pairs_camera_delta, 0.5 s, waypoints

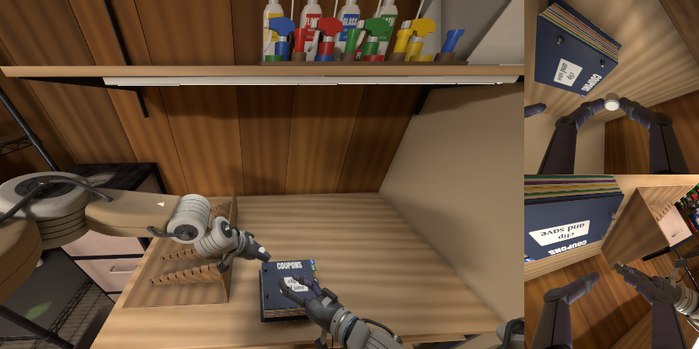R 76 288 481, -55 -10 83, -80 -22 -55, 36, tips 0 -26 146, 0 26 147. L -1 245 564, 45 46 77, -67 -39 63, 17, tips 0 17 146, 0 -16 146. Base. Head -2 32. Camera 1502, 0 -85 -53

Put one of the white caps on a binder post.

R: position x=-15 y=-14 z=+9 rotation rx=-29.4 ry=-6.3 rz=+46.4 grip=+1 thumb thumb_x=+0 thumb_y=+0 thumb_z=+0 index index_x=+0 index_y=+0 index_z=+0 | L: position x=+0 y=+0 z=+0 grip=-15 thumb thumb_x=+0 thumb_y=-3 thumb_z=-1 index index_x=+0 index_y=+6 index_z=-2 | base forward=+0 left=+0 turn_left=+0.0 | head pan=+0.1 tilt=+0.1
